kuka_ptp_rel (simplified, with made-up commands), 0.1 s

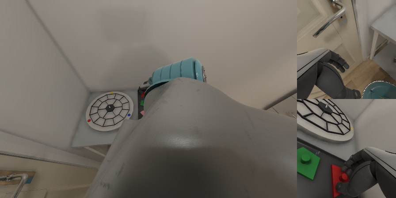R joints -28 44 29 74 85 -43 -52, 257 -609 29, 0 0 -100, 100 1 0, 28, tips 15 25 124, 24 68 125, 7 68 125. L joints 13 18 -31 131 20 -114 63, 312 109 172, -37 -30 -88, -87 -22 44, 60, tips 15 -9 124, 21 -84 125, 4 -84 125. Torso joints 421. Base. Head -73 52. Camera 57 -72 671, 18 -59 -78, -96 -29 0

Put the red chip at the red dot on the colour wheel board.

R: PTP_REL {A1 0.42, A2 0.24, A3 -0.07, A4 -0.69, A5 0.52, A6 -0.56, A7 -0.34}
R: GRIP(26.2)
R: SET_index({index_x 0.0, index_y -1.6, index_z -0.3})
R: SET_middle({middle_x -0.1, middle_y -2.1, middle_z -1.1})
L: GRIP(60.0)
